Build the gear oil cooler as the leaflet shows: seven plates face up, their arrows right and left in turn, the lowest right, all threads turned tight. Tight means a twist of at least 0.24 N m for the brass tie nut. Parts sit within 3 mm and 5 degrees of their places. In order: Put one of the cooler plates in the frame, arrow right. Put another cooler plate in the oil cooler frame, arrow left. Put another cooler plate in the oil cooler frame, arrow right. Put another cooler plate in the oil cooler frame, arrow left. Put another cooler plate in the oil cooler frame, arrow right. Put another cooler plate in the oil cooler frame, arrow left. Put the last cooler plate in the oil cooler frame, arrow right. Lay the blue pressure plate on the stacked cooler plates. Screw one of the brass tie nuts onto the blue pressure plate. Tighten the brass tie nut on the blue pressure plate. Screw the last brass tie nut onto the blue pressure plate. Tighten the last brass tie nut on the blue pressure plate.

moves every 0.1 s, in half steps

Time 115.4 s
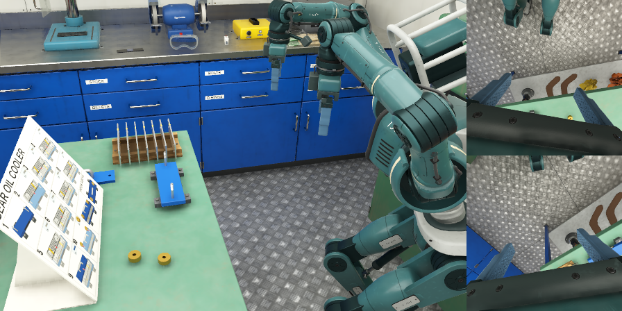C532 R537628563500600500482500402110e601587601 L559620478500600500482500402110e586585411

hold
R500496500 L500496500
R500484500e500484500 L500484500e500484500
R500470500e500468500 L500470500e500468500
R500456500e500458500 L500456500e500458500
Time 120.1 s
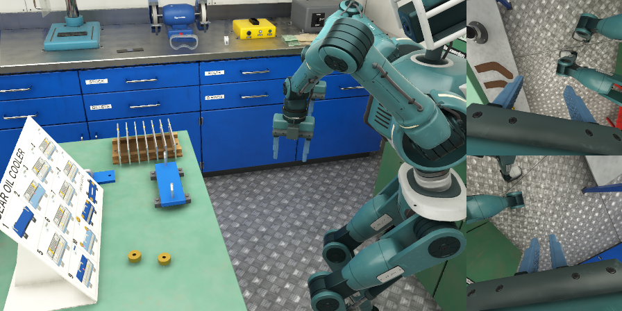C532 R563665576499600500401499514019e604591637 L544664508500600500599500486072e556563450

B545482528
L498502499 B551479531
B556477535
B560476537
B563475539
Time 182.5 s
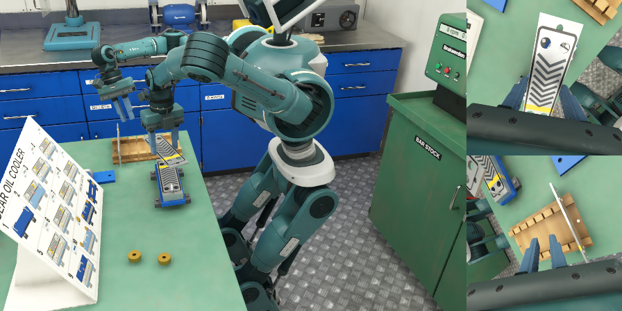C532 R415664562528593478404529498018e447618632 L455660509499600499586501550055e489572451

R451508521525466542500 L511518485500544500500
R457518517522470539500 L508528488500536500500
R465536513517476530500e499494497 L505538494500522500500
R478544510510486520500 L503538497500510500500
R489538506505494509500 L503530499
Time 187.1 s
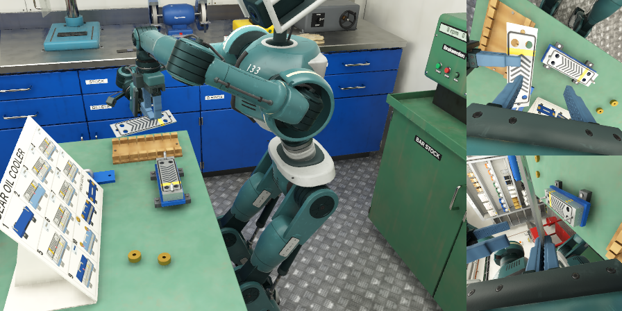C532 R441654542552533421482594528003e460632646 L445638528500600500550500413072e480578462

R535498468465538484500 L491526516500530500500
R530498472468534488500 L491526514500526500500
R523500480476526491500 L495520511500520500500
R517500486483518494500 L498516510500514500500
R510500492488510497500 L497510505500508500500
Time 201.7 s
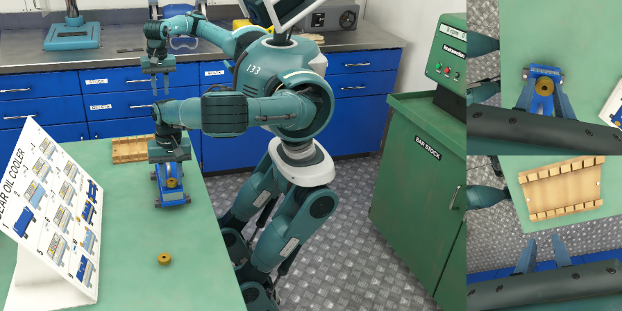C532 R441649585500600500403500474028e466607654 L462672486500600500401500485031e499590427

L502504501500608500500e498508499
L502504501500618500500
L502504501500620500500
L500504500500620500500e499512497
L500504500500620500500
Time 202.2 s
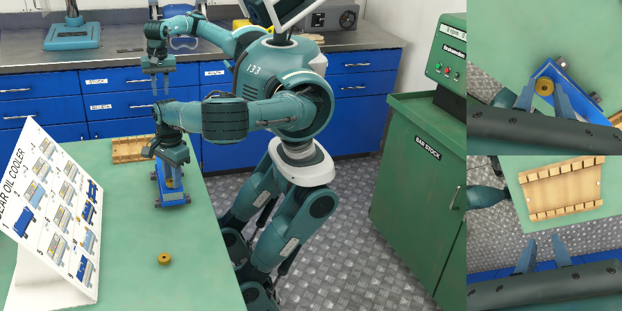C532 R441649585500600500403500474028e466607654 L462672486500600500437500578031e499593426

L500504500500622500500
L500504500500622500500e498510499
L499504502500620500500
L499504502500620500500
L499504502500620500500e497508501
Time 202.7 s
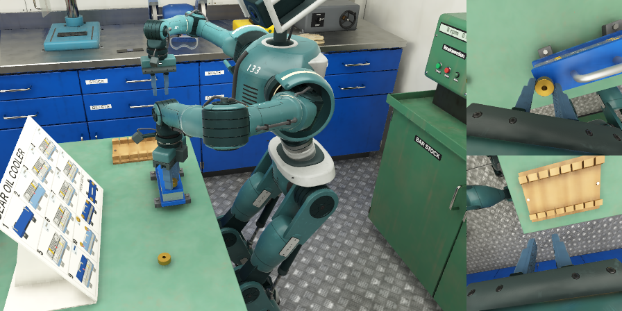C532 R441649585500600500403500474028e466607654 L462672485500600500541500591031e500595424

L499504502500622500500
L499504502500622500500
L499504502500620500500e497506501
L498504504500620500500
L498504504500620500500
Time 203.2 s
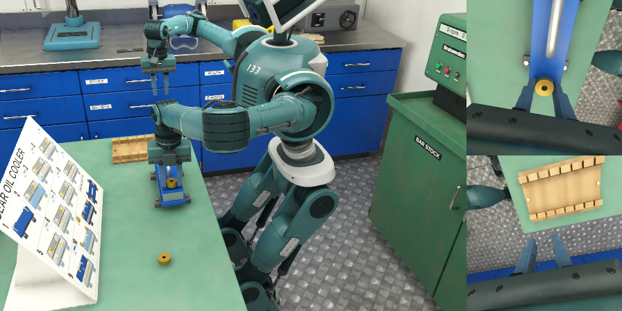C532 R441649585500600500403500474028e466607654 L462673485500600499600500505031e500597424

L498504504502620501500
L498504504500620500500e498506499
L500504504500622500500
L500504504501622498500
L500504504501622498500e497504501
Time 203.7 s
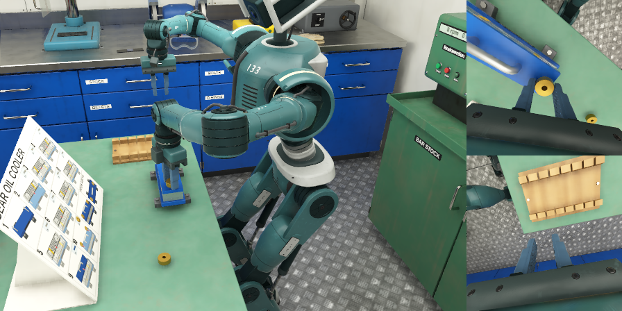C532 R441649585500600500403500474028e466607654 L461673485500600499550500413031e499599424

L500504504501620498500
L500504504500620500500
L500504504500622500500
L501504503500622500500e501504498
L501504503500594500500
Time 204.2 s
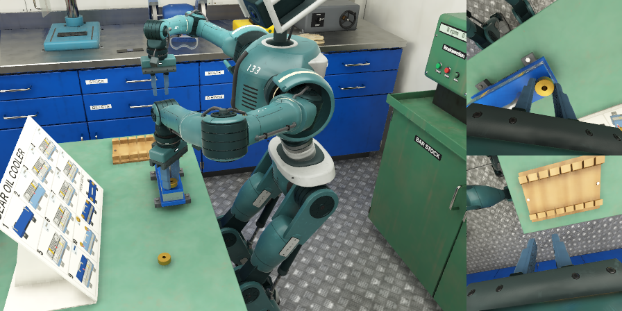C532 R441649585500600500403500474028e466607654 L462673486500600500445500417031e499600423

L501502503500548500500
hold
hold
L501504503500500500510
hold
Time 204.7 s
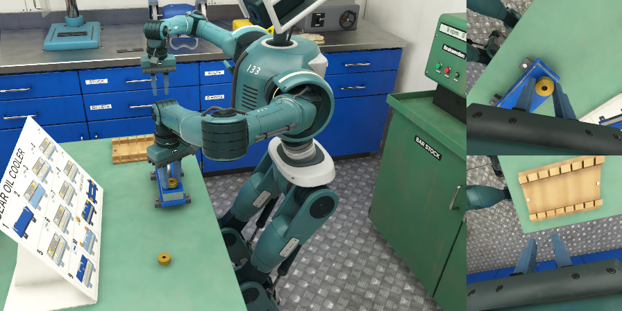C532 R441649585500600500403500474028e466607654 L462673486500600500429500430031e499600424

hold
hold
L500500500500492500500
L500500500500452500500
L500498500500408500500e500494500
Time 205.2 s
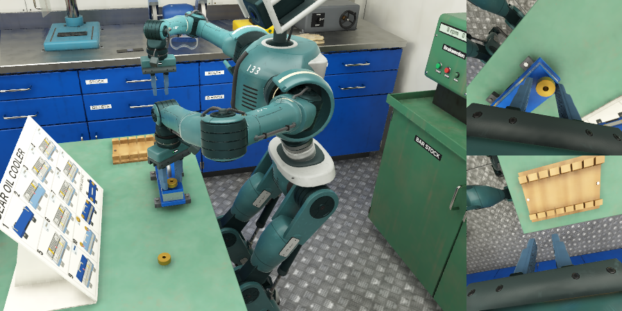C532 R441649585500600500403500474028e466607654 L462673486500600500440500420041e499600424

L501498498500384500500
L501500498500380500500e503490499
L500502500502380501500
L499500502502382501500
L498498499500380500500e499492502
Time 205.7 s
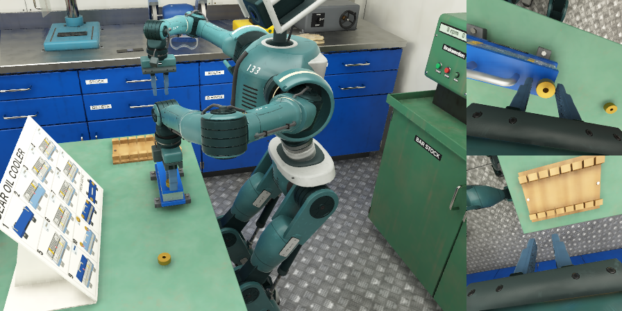C532 R441649585500600500403500474028e466607654 L462673486500600500542500409041e499599424

L499498497501380498500
L500500500500380500500
L500502500500380500500e502490501
L500500500500380500500
L500498500500380500500
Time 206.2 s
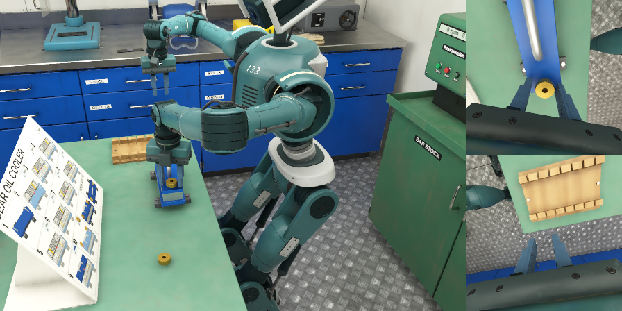C532 R441649585500600500403500474028e466607654 L462673486500600500600500498041e499597425

L502498501500382500500
L500500500500380500500e498490504
L500500500500380500500
L500500500500380500500
L501500498500380500500e501492503
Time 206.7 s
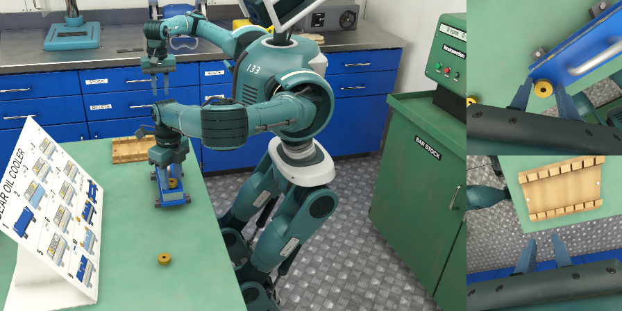C532 R441649585500600500403500474028e466607654 L462673486500600500547500588041e499595425

L501500498500380500500
L500500500500380500500
L500500500500380500500e501486503
L500500500500380500500
L500500500500382500500
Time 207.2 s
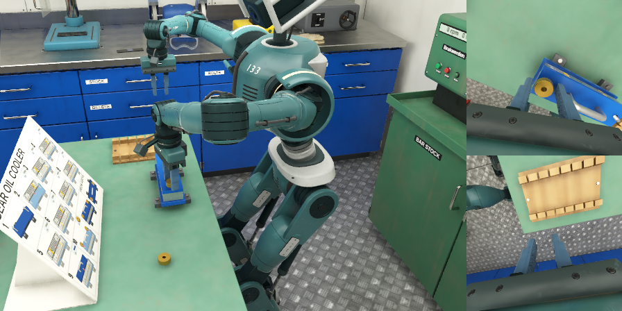C532 R441649585500600500403500474028e466607654 L462673486500600500442500581041e499593426

L500500500500380500500
L500500500500380500500e499486506
L500500500500380500500
L500498500500388500500
L500500500501430498500
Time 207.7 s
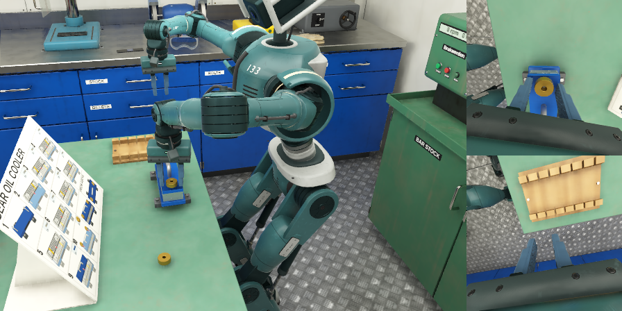C532 R441649585500600500403500474028e466607654 L462673486500600500401500486041e499590427

L500500500501474498500
L500500500500496500500
hold
hold
L500500500500500500460
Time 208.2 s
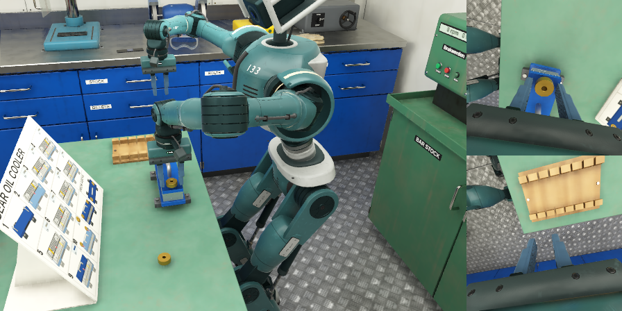C532 R441649585500600500403500474028e466607654 L462673486500600500403500475041e499590427

hold
hold
hold
L500500500500508500500
L500500500500550500500
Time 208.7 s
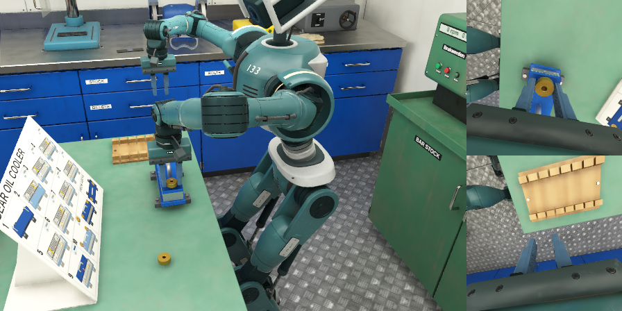C532 R441649585500600500403500474028e466607654 L462673486500600500403500477031e499590427

L500500500500594500500e502502496
L500500500500614500500
L500500500500620500500
L498500499500620500500
L498500499500620500500e498508499
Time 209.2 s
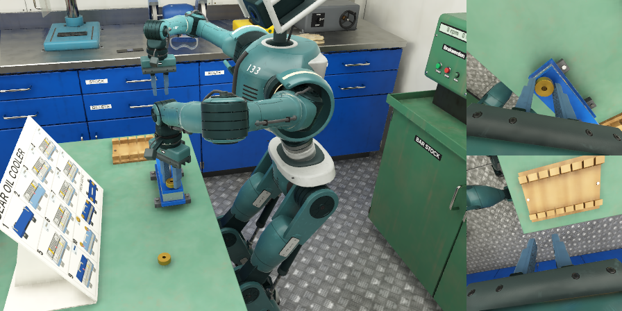C532 R441649585500600500403500474028e466607654 L462673486500600500428500569031e499593426

L498500499500620500500
L498500499500620500500
L497500501500620500500e499508497
L497500501500620500500
L497500501502620501500
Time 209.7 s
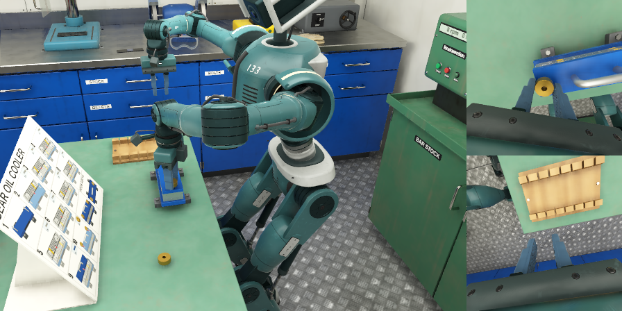C532 R441649585500600500403500474028e466607654 L462673485501600500529500596031e499595425

L497500501502620501500e501504498
L499500502501620503500
L499500502502620501500
L499500502500620500500
L499500502500620500500e501502498
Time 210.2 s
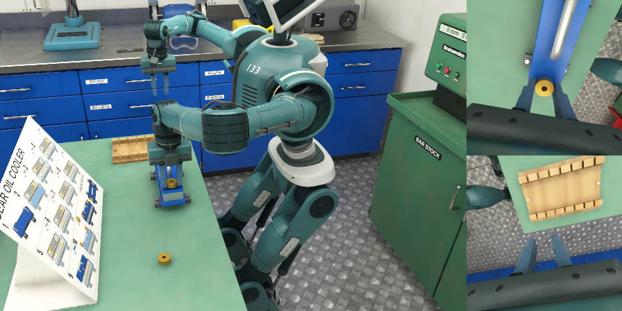C532 R441649585500600500403500474028e466607654 L462673485500600500599500516031e499597424

L499500502500620500500
L499500502500620500500
L499500502500620500500
L501500503500620500500e501502498
L501500503500620500500
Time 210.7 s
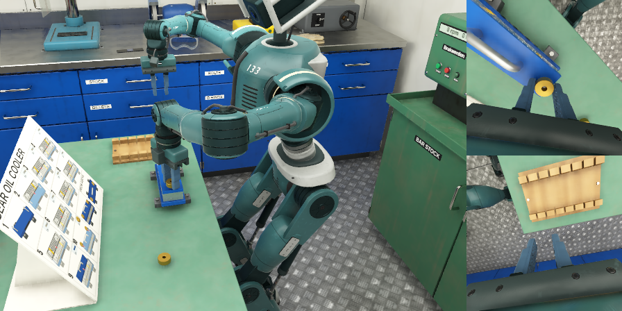C532 R441649585500600500403500474028e466607654 L462673485500600500559500419031e500599424

L501500503500620500500
L501500503501620498500
L501500503500620500500e501500498
L502500501500620500500
L502500501500612500500
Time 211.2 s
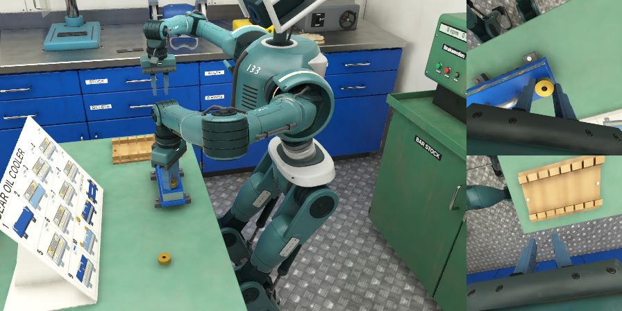C532 R441649585500600500403500474028e466607654 L462673485500600500454500411031e500600423

L500500500500572500500
hold
L500500500500504500500
hold
L500500500500500500510
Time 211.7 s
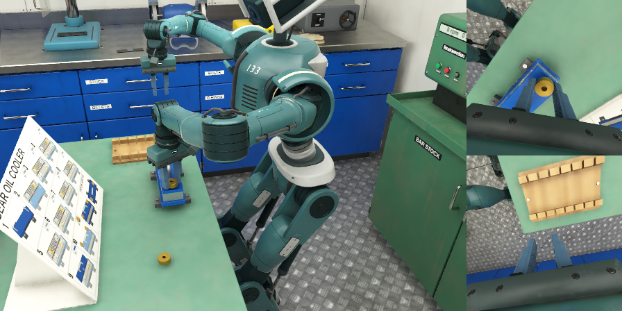C532 R441649585500600500403500474028e466607654 L462673485500600500429500430031e500601423

hold
hold
hold
L500500500500492500500
L500500500500450500500
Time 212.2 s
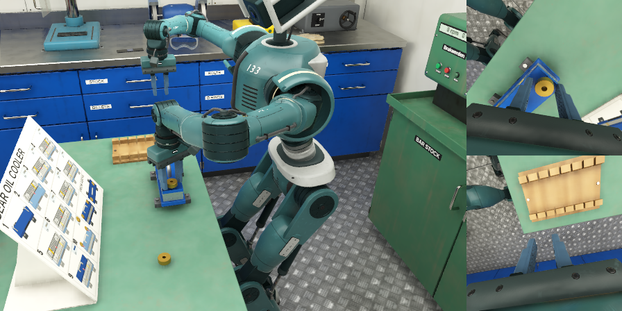C532 R441649585500600500403500474028e466607654 L462673485500600500433500425041e500601423

L500500500500406500500e498492504
L500500500500386500500
L500500500501382498500
L500500500501380498500e499492502
L500500500500378500500
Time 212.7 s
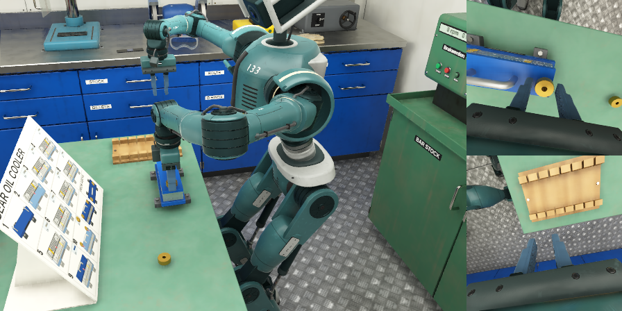C532 R441649585500600500403500474028e466607654 L462673485500600500532500405041e500599424

L500500500500380500500
L500500500500380500500e498494504
L500500500500380500500
L500500500500380500500
L500500500500380500500e503490499
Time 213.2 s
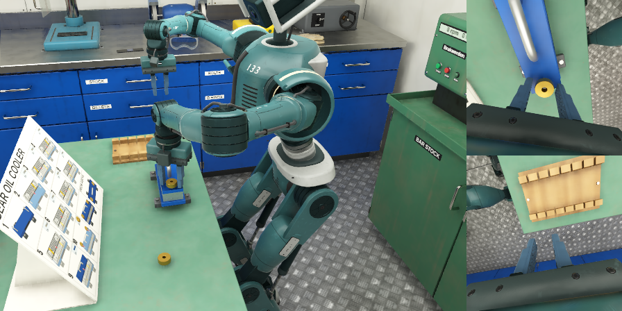C532 R441649585500600500403500474028e466607654 L462673485500600500599500487041e499598424

L500500500500380500500
L500500500500380500500
L500500500500380500500e502490501
L500500500500380500500
L500500500500382500500
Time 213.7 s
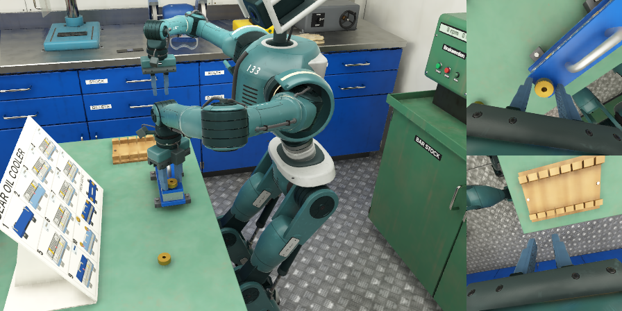C532 R441649585500600500403500474028e466607654 L462673486500600500556500583041e499596425

L500500500500382500500e499492502
L500500500500380500500
L500498500500380500500
L500500500500380500500e500490504
L500500500500380500500
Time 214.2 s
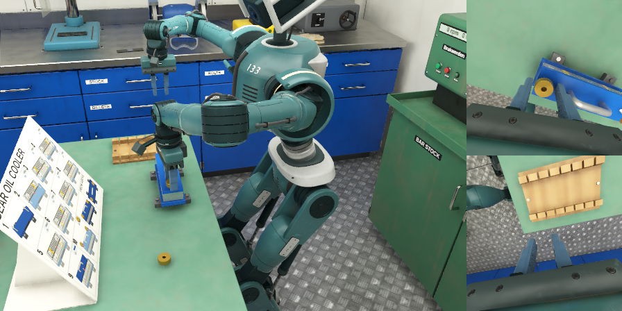C532 R441649585500600500403500474028e466607654 L462673485500600500451500587041e499594425

L500500500500380500500
L500500500500380500500e500486504
L500500500500380500500
L500500500501380498500
L500500500501388498500
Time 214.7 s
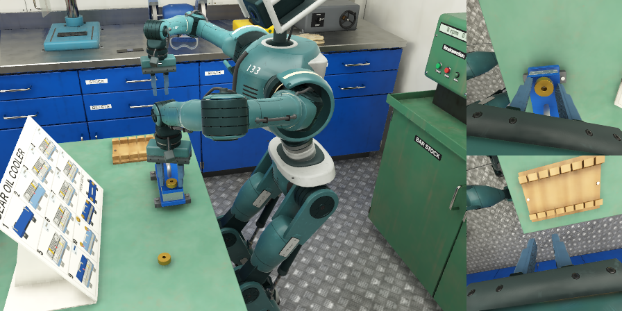C532 R441649585500600500403500474028e466607654 L462673485500600500400500496041e499591426

L501500498500430500500
L500500500500474500500
hold
hold
L500500500500500500460
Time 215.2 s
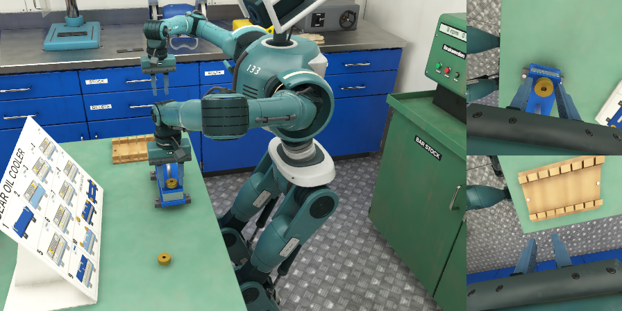C532 R441649585500600500403500474028e466607654 L462673485500600500403500475041e499591426

hold
hold
hold
L500500500500510500500
L500500500500550500500e499498502
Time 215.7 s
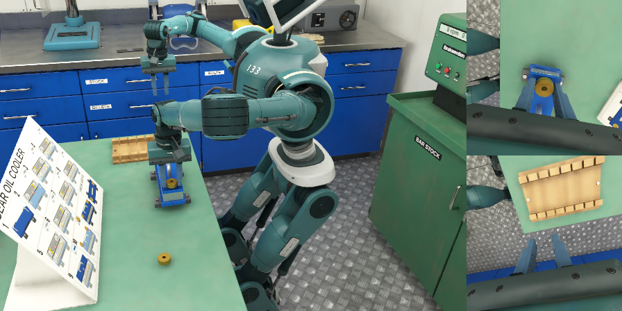C532 R441649585500600500403500474028e466607654 L462673485500600500402500482031e499591426

L500500500499594502500
L500500500499614502500
L498500499500618500500
L498500499500620500500e499506497
L498500499499620502500
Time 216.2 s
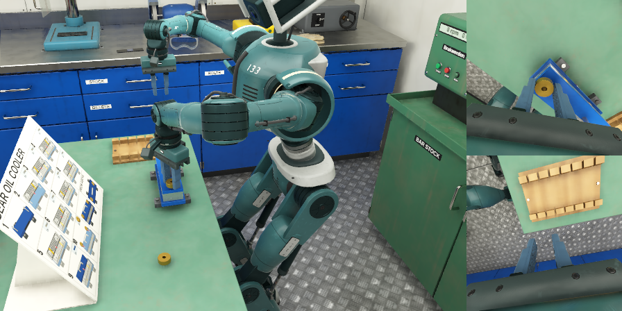C532 R441649585500600500403500474028e466607654 L462673485500600500436500577031e499593426

L498500499499620502500
L498500499500620500500
L498500499500620500500e501506498
L498500499500620500500
L500500500502620501500
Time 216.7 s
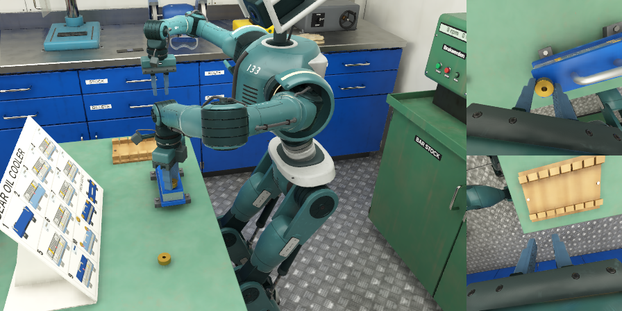C532 R441649585500600500403500474028e466607654 L462673485500600500539500592031e499595425

L499500502502620501500e501504498
L499500502500620500500
L499500502500620500500
L500500500500620500500
L499500502500620500500e502502496
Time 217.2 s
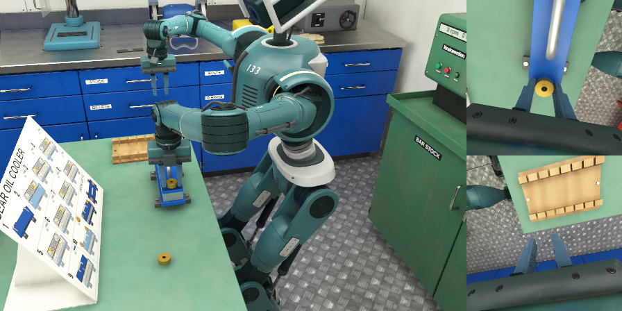C532 R441649585500600500403500474028e466607654 L462673485500600500600500506031e499597424

L499500502500620500500
L499500502500620500500
L499500502500620500500
L499500502500620500500e501504498
L500500500500620500500
